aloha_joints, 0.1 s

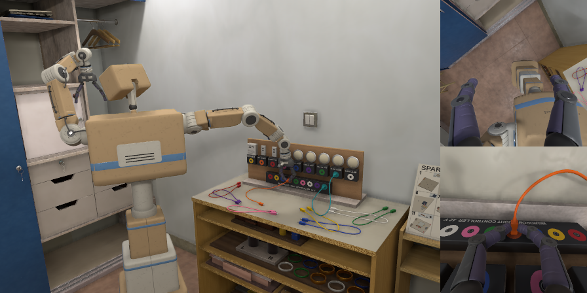R joints 53 105 -121 56 -17 33 36, 22 -818 79, 12 -18 -98, 83 55 0, 6, tips 0 -10 145, 0 12 146. L joints 161 13 -147 66 78 115 13, 331 199 588, 16 -1 -99, 0 -100 1, 126, tips 0 75 146, 0 -74 147. Torso joints 585. Base. Camera -1657 93 741, 93 -28 -23, -30 -95 -5
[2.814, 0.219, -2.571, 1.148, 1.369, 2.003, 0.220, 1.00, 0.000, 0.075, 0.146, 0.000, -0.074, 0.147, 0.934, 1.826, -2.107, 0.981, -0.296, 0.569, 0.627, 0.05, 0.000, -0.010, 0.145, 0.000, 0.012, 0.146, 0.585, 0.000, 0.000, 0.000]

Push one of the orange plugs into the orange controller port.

[2.813, 0.218, -2.570, 1.147, 1.368, 2.003, 0.219, 1.00, 0.000, 0.075, 0.146, 0.000, -0.074, 0.147, 0.936, 1.840, -2.102, 1.008, -0.288, 0.545, 0.626, 0.00, 0.000, -0.011, 0.145, 0.000, 0.013, 0.146, 0.585, 0.000, 0.000, 0.000]
